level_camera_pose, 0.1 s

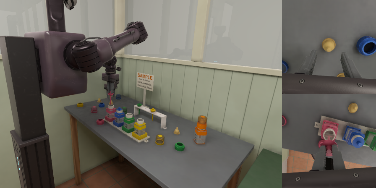R -195 301 1101, 0 100 0, 88 0 -47, 13. L -257 447 1455, 0 100 0, -73 0 -68, 50. Base. Camera 518, 1 27 96, 100 -4 0
R451575525500600500588500453013 L436612614500600500427500432050 B500500500

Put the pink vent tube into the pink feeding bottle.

R451581525500600500588500453008 L436613614499600500427500432050
